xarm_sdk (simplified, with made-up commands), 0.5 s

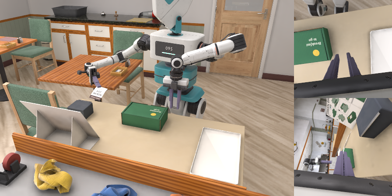R 413 -375 149, 52 83 -20, -11 -17 -98, 0. L 412 184 162, 0 0 -100, -22 98 0, 26. Base. Camera 1542 728 845, -75 -48 -45, -54 84 -1
right.set_servo_cartesian([412.5, -374.6, 148.7, -101.4, 0.0, -32.1])
right.set_gripper_position(1)
left.set_servo_cartesian([411.6, 184.0, 162.3, -179.9, 0.1, -167.4])
left.set_gripper_position(175)
base.move(0.0, 0.0, 0.0)

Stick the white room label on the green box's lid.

right.set_servo_cartesian([396.5, -248.5, 149.5, -99.8, 0.1, -32.2])
right.set_gripper_position(2)
left.set_servo_cartesian([411.5, 184.0, 162.0, -179.9, 0.1, -167.4])
